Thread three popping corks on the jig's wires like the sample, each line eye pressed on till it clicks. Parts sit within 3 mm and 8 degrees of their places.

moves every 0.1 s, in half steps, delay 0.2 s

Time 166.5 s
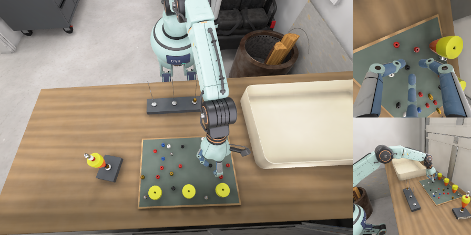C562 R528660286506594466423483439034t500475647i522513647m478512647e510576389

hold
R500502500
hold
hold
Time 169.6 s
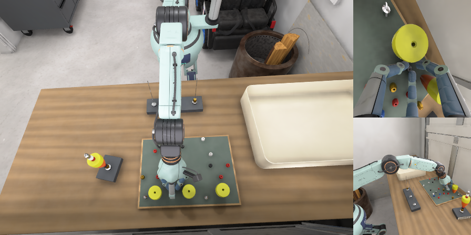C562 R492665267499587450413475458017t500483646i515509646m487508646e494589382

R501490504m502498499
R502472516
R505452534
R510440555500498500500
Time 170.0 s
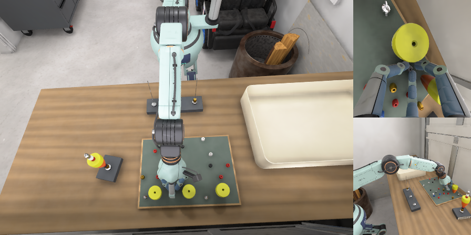C562 R492664267499587450413475458014t500485646i512507645m487508647e495586383

R516436570500496500500
R520438580500494500500
R521442584502494500500
R521444585502494500500
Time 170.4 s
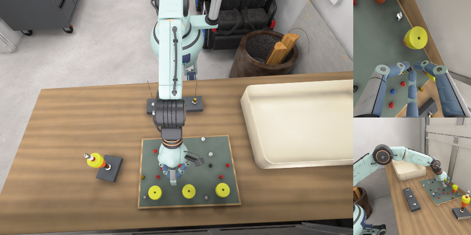C562 R494651280500586449414475457014t500485646i512507645m488508647e496564395

R523446583
R523444587502496500500
R523444587502494500500
R523444587
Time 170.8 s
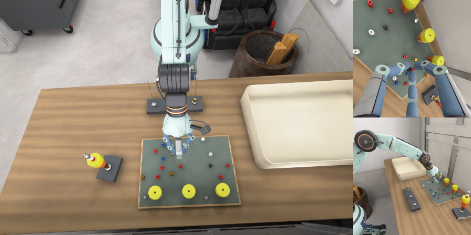C562 R499639299502586449415475454013t500485646i512507645m488508647e497546412

R523444585502496502500
R523444583502494502500
R523444585502494500500m502497498
R523444585502496500500
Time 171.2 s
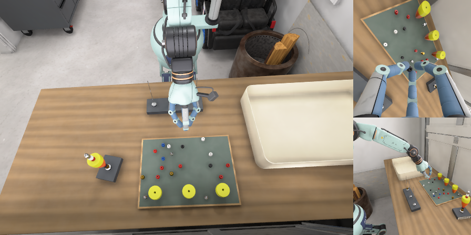C562 R503628315503586449417474451013t500485646i512507645m488508647e498537425

R523446585502496500500
R524456589502494500500
R525468593502494500500
R524492589502494500500
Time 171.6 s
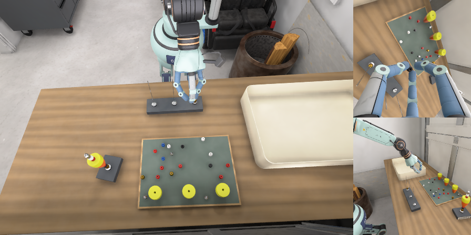C562 R509615337505586450419474447013t500484646i512507645m488508646e497527451

R523514585
R518524564502496500500
R511524543
R504516520
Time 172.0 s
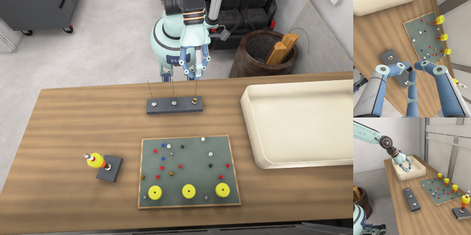C562 R514615356507586450421474445013t500484646i512507645m488508646e495525466

R501506506
hold
hold
Rm501497500
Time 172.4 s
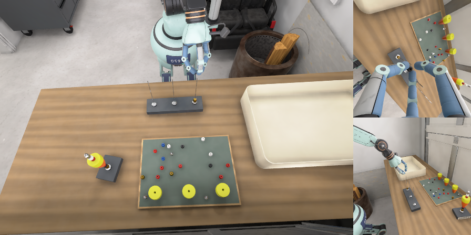C562 R515617360508587451421475444013t500484646i512507645m488508646e494525467

hold
hold
R499500488
R498500480502500500500
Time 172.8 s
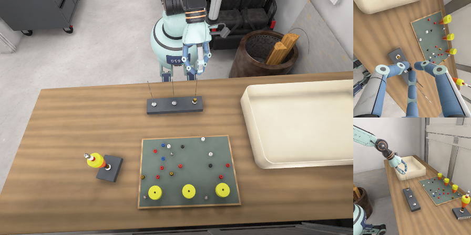C562 R515617360508587451421475443014t500484646i512507645m487508647e494525467

R496500482
R497500488502500500500
R499506496
R500514498
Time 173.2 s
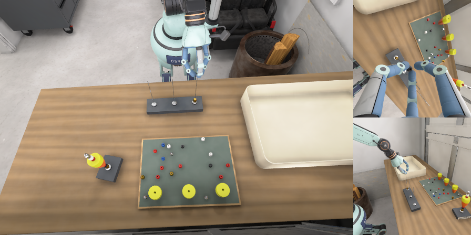C562 R515617356508587452421476443014t500484646i512507645m487508647e495525463

R500518500
R500522502
R500530500
R500536500
